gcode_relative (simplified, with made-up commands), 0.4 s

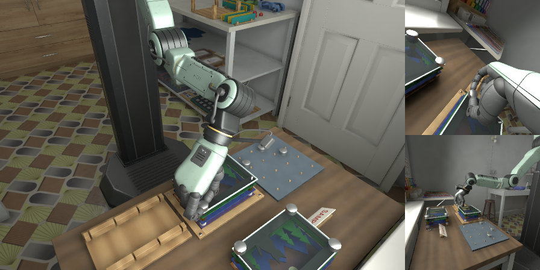R 736 -165 788, 0 0 -100, 23 -97 0, 7, tips 18 37 129, 29 74 131, 8 54 84, -13 50 75. Base. Camera 1057 -388 1304, -65 45 -61, 57 82 1

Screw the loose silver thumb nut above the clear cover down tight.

G91 G1 X0.0 Y0.0 Z0.0 A0.0 B0.0 C0.0 S8.8
M100 (thumb) -1.7 -12.3 3.6
M100 (index) -4.2 13.1 4.3
